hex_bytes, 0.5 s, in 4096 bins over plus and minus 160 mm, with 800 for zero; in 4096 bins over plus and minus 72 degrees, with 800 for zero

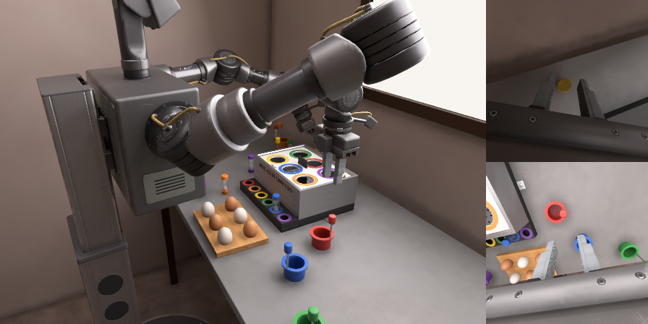R 215 414 781, 0 100 1, 43 0 -90, 33. L 304 557 1352, 52 85 -4, -8 1 -100, 35. Base. Camera 1459, -1 43 90, 100 2 0

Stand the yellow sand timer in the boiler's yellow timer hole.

800800800800800800B3872E8019577F680B80AAF1800800800
